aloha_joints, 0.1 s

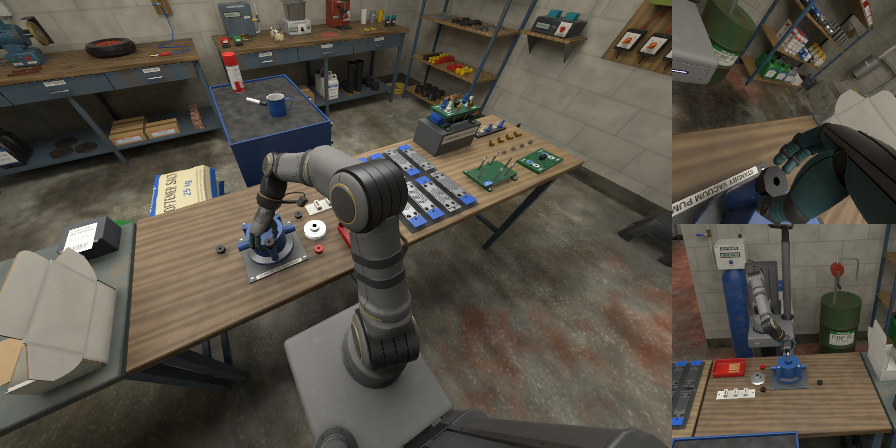R joints 13 24 24 97 27 74 -117, 417 136 132, 1 0 -100, -45 89 -1, 34, tips 12 16 104, 20 62 105, 6 62 105. Torso joints 513. Base. Camera 8 125 660, 56 -28 -78, -45 -89 0
[0.232, 0.415, 0.418, 1.698, 0.466, 1.290, -2.050, 0.42, 0.012, 0.016, 0.104, 0.020, 0.062, 0.105, 0.006, 0.062, 0.105, 0.513, 0.000, 0.000, 0.000]

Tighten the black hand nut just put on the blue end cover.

[0.175, 0.559, 0.460, 1.507, 0.284, 1.516, -2.248, 0.33, 0.012, 0.020, 0.104, 0.020, 0.057, 0.105, 0.006, 0.058, 0.105, 0.513, 0.000, 0.000, 0.000]
